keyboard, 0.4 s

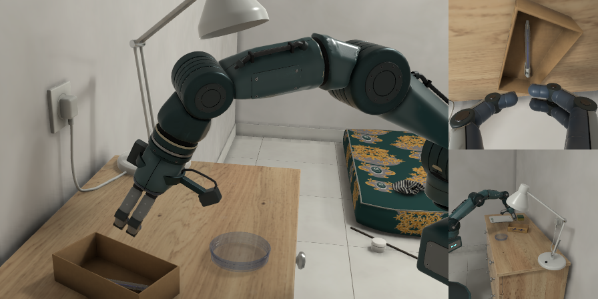R -121 347 655, -43 90 10, -24 0 -97, 11, tips 0 -13 108, 10 12 109, -10 13 109. Camera 450, 1 34 94, 100 -2 0

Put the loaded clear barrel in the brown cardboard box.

> d11 r11 w2
